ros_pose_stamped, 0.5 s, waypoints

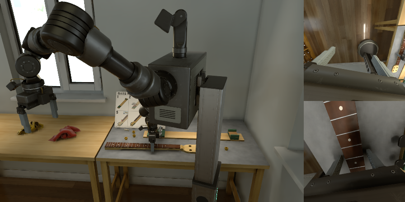R 289 -221 820, 0 0 -100, 32 -95 0, 70. L 418 476 1332, 0 0 -100, 0 -100 0, 110. Base. Camera -228 969 1692, 37 -85 -38, -92 -39 -2
right_pose: {position: {x: 0.2887, y: -0.2208, z: 0.8198}, orientation: {x: 0.987, y: 0.162, z: 0.000, w: 0.001}}
right_gripper: {position: 0.0700}
left_pose: {position: {x: 0.4178, y: 0.4761, z: 1.3323}, orientation: {x: 1.000, y: 0.000, z: 0.000, w: 0.000}}
left_gripper: {position: 0.1100}
base: {forward: 0.0000, left: 0.0000, turn_left: 0.000}

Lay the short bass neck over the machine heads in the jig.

right_pose: {position: {x: 0.2884, y: -0.2203, z: 0.8192}, orientation: {x: 0.987, y: 0.161, z: 0.001, w: 0.000}}
right_gripper: {position: 0.0259}
left_pose: {position: {x: 0.4176, y: 0.4760, z: 1.3323}, orientation: {x: 1.000, y: 0.000, z: 0.000, w: 0.000}}
base: {forward: -0.0002, left: 0.0000, turn_left: 0.000}
